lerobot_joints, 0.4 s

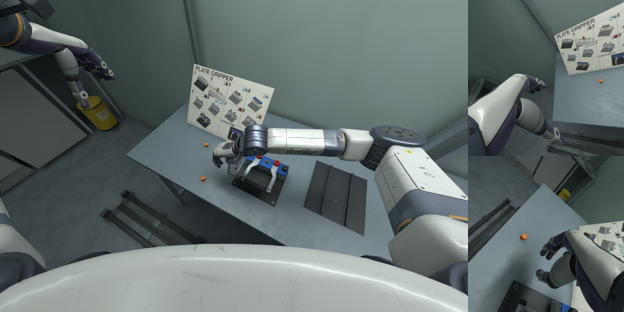R joints 71 29 -92 112 53 -52 29, 447 42 100, 0 0 -100, 48 88 0, 27, tips 15 26 124, 24 68 125, 6 68 125, -10 41 66, -21 39 60. L joints 64 60 -18 119 71 -112 37, 472 337 413, 0 0 -100, -100 0 0, 96, tips 15 12 123, 21 -106 124, 4 -106 125, -13 -107 122, -28 -104 102. Torso joints 776. Camera 122 1 627, 58 1 -82, 1 -100 0
{"right_j1.pos": 70.9, "right_j2.pos": 28.9, "right_j3.pos": -92.3, "right_j4.pos": 112.1, "right_j5.pos": 53.2, "right_j6.pos": -52.2, "right_j7.pos": 29.2, "right_grip.pos": 28, "right_thumb_x.pos": 14.6, "right_thumb_y.pos": 26.0, "right_thumb_z.pos": 124.2, "right_index_x.pos": 23.9, "right_index_y.pos": 67.6, "right_index_z.pos": 125.5, "right_middle_x.pos": 6.3, "right_middle_y.pos": 67.6, "right_middle_z.pos": 125.0, "right_ring_x.pos": -10.0, "right_ring_y.pos": 40.7, "right_ring_z.pos": 65.7, "right_little_x.pos": -21.4, "right_little_y.pos": 39.3, "right_little_z.pos": 59.7, "left_j1.pos": 63.8, "left_j2.pos": 59.8, "left_j3.pos": -18.5, "left_j4.pos": 118.8, "left_j5.pos": 70.7, "left_j6.pos": -112.2, "left_j7.pos": 36.9, "left_grip.pos": 100, "left_thumb_x.pos": 15.0, "left_thumb_y.pos": 12.0, "left_thumb_z.pos": 123.1, "left_index_x.pos": 21.1, "left_index_y.pos": -105.7, "left_index_z.pos": 124.2, "left_middle_x.pos": 4.0, "left_middle_y.pos": -106.2, "left_middle_z.pos": 125.3, "left_ring_x.pos": -12.6, "left_ring_y.pos": -106.9, "left_ring_z.pos": 121.5, "left_little_x.pos": -28.1, "left_little_y.pos": -104.4, "left_little_z.pos": 102.2, "t1.pos": 776.5}

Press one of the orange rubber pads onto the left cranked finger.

{"right_j1.pos": 68.7, "right_j2.pos": 13.8, "right_j3.pos": -93.6, "right_j4.pos": 102.3, "right_j5.pos": 47.0, "right_j6.pos": -54.5, "right_j7.pos": 35.6, "right_grip.pos": 28, "right_thumb_x.pos": 14.5, "right_thumb_y.pos": 26.2, "right_thumb_z.pos": 123.9, "right_index_x.pos": 23.4, "right_index_y.pos": 68.3, "right_index_z.pos": 125.4, "right_middle_x.pos": 6.3, "right_middle_y.pos": 67.8, "right_middle_z.pos": 125.0, "right_ring_x.pos": -10.1, "right_ring_y.pos": 40.7, "right_ring_z.pos": 64.8, "right_little_x.pos": -21.1, "right_little_y.pos": 39.1, "right_little_z.pos": 59.0, "left_j1.pos": 63.9, "left_j2.pos": 59.7, "left_j3.pos": -18.5, "left_j4.pos": 118.8, "left_j5.pos": 70.7, "left_j6.pos": -112.3, "left_j7.pos": 37.0, "left_grip.pos": 100, "left_thumb_x.pos": 15.0, "left_thumb_y.pos": 12.0, "left_thumb_z.pos": 123.1, "left_index_x.pos": 21.1, "left_index_y.pos": -105.7, "left_index_z.pos": 124.2, "left_middle_x.pos": 4.0, "left_middle_y.pos": -106.2, "left_middle_z.pos": 125.3, "left_ring_x.pos": -12.6, "left_ring_y.pos": -106.9, "left_ring_z.pos": 121.5, "left_little_x.pos": -28.1, "left_little_y.pos": -104.4, "left_little_z.pos": 102.2, "t1.pos": 776.4}
